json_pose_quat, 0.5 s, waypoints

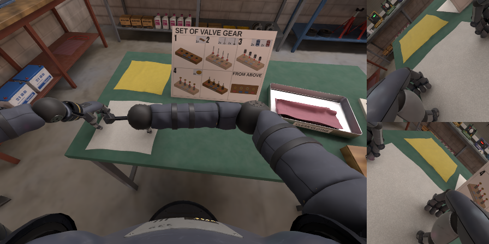R 474 141 16, 0 0 -100, 100 7 0, 44, tips 15 17 124, 21 77 125, 4 76 125, -12 77 121, -28 79 109. L 491 344 16, 0 0 -100, -97 24 0, 43, tips 15 -18 124, 21 -76 125, 4 -76 125, -12 -77 122, -28 -79 109. Base. Head 0 55. Camera 122 0 540, 57 0 -82, 0 -100 0
{"right": {"position": [0.474, 0.141, 0.016], "rotation": [0.001, -0.683, -0.730, -0.002], "gripper": 0.044, "thumb": [0.015, 0.017, 0.124], "index": [0.021, 0.077, 0.125], "middle": [0.004, 0.076, 0.125], "ring": [-0.012, 0.077, 0.121], "little": [-0.028, 0.079, 0.109]}, "left": {"position": [0.491, 0.344, 0.016], "rotation": [0.000, -0.616, 0.788, 0.001], "gripper": 0.043, "thumb": [0.015, -0.018, 0.124], "index": [0.021, -0.076, 0.125], "middle": [0.004, -0.076, 0.125], "ring": [-0.012, -0.077, 0.122], "little": [-0.028, -0.079, 0.109]}, "base": [0.000, 0.000, 0.000], "head": [0.002, 0.960]}

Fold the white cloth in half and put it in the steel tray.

{"right": {"position": [0.474, 0.140, 0.011], "gripper": 0.041, "thumb": [0.015, 0.021, 0.124], "index": [0.021, 0.072, 0.125], "middle": [0.004, 0.072, 0.125], "ring": [-0.012, 0.073, 0.121], "little": [-0.028, 0.075, 0.109]}, "left": {"position": [0.491, 0.344, 0.010], "gripper": 0.042, "thumb": [0.015, -0.021, 0.124], "index": [0.021, -0.072, 0.125], "middle": [0.004, -0.073, 0.125], "ring": [-0.012, -0.072, 0.122], "little": [-0.028, -0.075, 0.109]}, "head": [0.004, 0.959]}
